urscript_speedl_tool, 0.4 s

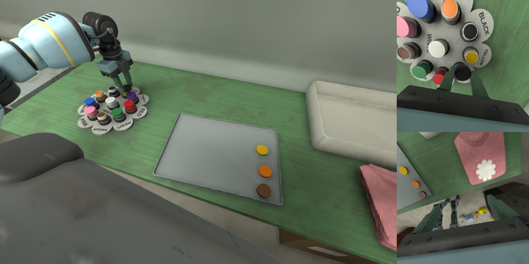R 395 231 55, 0 100 0, 91 0 -42, 110. L -289 387 538, 0 100 0, 41 0 91, 36. Base. Head 25 52. Camera 1314, 0 78 62, 100 0 0

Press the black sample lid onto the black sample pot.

speedl(in_tool([0.000, 0.000, 0.000, 0.00, 0.00, 0.00]), a=5) # right
rq_move(0) # right
speedl(in_tool([0.164, -0.007, 0.011, 0.00, 0.00, -0.28]), a=5) # left
rq_move(188) # left
set_base([0.000, 0.000, 0.000])
set_head([0.00, 0.00])
